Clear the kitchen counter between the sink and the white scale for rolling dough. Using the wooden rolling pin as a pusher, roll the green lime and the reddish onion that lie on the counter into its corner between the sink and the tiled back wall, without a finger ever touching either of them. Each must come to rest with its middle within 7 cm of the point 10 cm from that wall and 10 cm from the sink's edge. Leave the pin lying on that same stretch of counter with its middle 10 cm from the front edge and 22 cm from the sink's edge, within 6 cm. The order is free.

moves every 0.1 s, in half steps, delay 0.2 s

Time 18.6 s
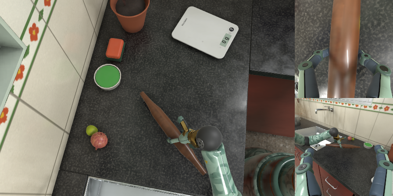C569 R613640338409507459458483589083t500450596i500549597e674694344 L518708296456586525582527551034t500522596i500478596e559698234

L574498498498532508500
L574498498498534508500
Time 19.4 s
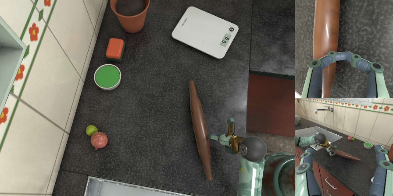C569 R613640338409507459458483589083t500450596i500549597e674694344 L549711297464583541593537507000t500504589i500499587e566699221

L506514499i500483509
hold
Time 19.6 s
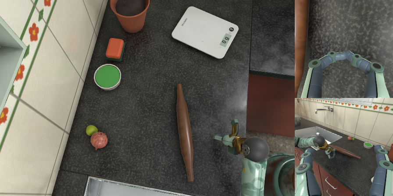C569 R613640338409507459458483589083t500450596i500549597e674694344 L552715297466585541593536503000t500508593i500498590e567700220

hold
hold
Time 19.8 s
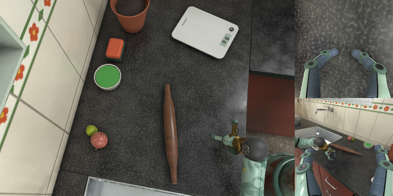C569 R613640338409507459458483589083t500450596i500549597e674694344 L552716297467585540593535503021t500517596i500485596e568701220

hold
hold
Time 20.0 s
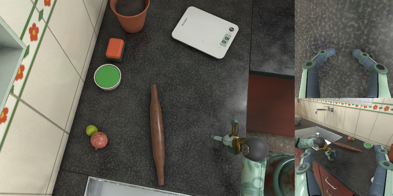C569 R613640338409507459458483589083t500450596i500549597e674694344 L552716297467585540593535503025t500518596i500483597e568701220

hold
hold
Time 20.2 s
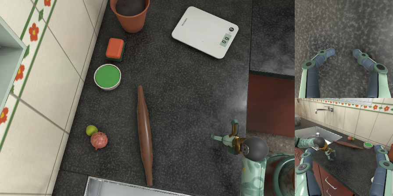C569 R613640338409507459458483589083t500451596i500549597e674694344 L552716297467585540593535503025t500518596i500483597e568701220

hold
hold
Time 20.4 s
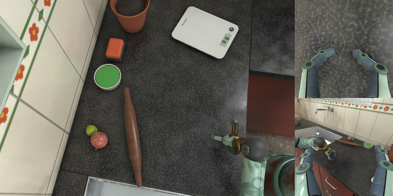C569 R613640338409507459458483589083t500450596i500549597e674694344 L552716297467585540593535503025t500518596i500483597e568701220

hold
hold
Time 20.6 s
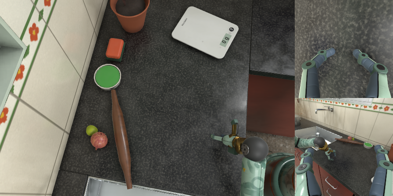C569 R613640338409507459458483589083t500450596i500549597e674694344 L552716297467585540593535503025t500518596i500483597e568701220

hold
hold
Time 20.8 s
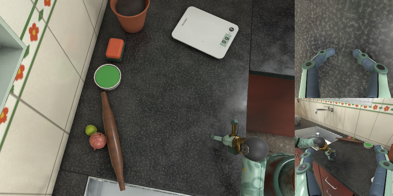C569 R613640338409507459458483589083t500450596i500549597e674694344 L552716297467585540593535503025t500518596i500483597e568701220

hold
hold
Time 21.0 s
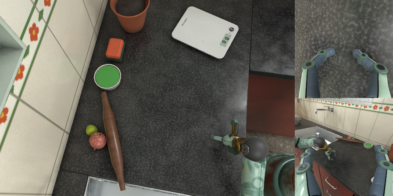C569 R613640338409507459458483589083t500450596i500549597e674694344 L552716297467585540593535503025t500518596i500483597e568701220

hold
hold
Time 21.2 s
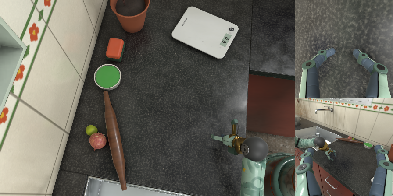C569 R613640338409507459458483589083t500450596i500549597e674694344 L552716297467585540593535503025t500518596i500483597e568701220

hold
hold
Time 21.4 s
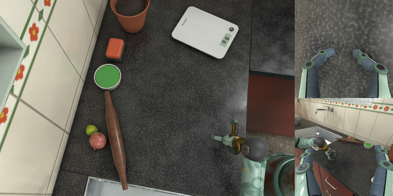C569 R613640338409507459458483589083t500450596i500549597e674694344 L552716297467585540593535503025t500518596i500483597e568701220

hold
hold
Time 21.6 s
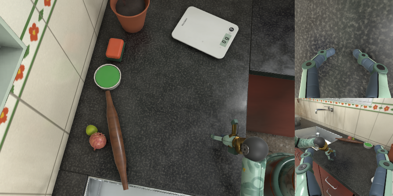C569 R613640338409507459458483589083t500451596i500549597e674694344 L552716297467585540593535503025t500518596i500483597e568701220

L493490496t500508500i500491500
L479480493500498500500t500516500i500483500
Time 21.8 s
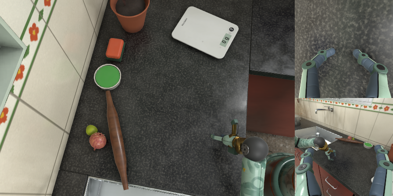C569 R613640338409507459458483589083t500450596i500549597e674694344 L552716297467585540593535503025t500518596i500483597e568701220

L456466488500496500500t500515500
L436456486500496500500
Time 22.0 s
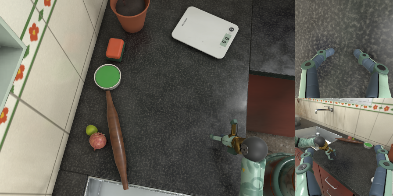C569 R613640338409507459458483589083t500450596i500549597e674694344 L551715297466585540593535503032t500522597i500479597e567700220

L420456482500494500500
L409464477500492500500
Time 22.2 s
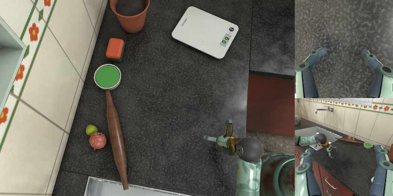C569 R613640338409507459458483589083t500450596i500549597e674694344 L545711295466585539593535504053t500532597i500469597e565699220

L401474476500492502500
L399482475500492502500
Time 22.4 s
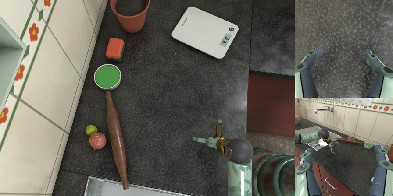C569 R613640338409507459458483589083t500450596i500549597e674694344 L536706293465586538593535507057t500534596i500466597e562695220

L399484477500492500500
L399484477500490500500
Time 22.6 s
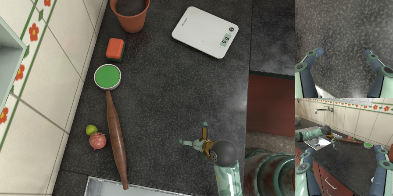C569 R613640338409507459458483589083t500450596i500549597e674694344 L525704291464585537593536509058t500534596i500466597e559692219

L401486476500490500500
L401488476500492502500
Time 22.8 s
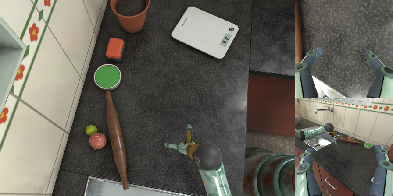C569 R613640338409507459458483589083t500450596i500549597e674694344 L513703289463586536593535512058t500534596i500466597e557690220

L405494477500492502500
L411500478500494502500
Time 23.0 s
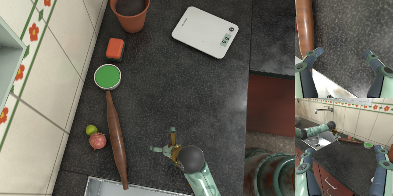C569 R613640338409507459458483589083t500450596i500549597e674694344 L502701286462586535592535516058t500534596i500466597e554687222

L418506480500494500500
L428508482500494500500
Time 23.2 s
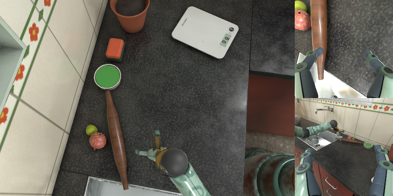C569 R613640338409507459458483589083t500450596i500549597e674694344 L492701284460585533592536518058t500534596i500466597e551684224

L448506486
L469502493
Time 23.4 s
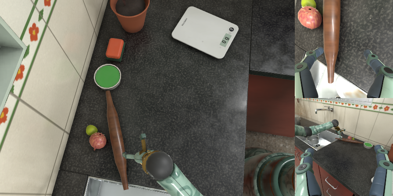C569 R613640338409507459458483589083t500450596i500549597e674694344 L483702282460585533591536520058t500534596i500466597e548682228

L486500497
hold
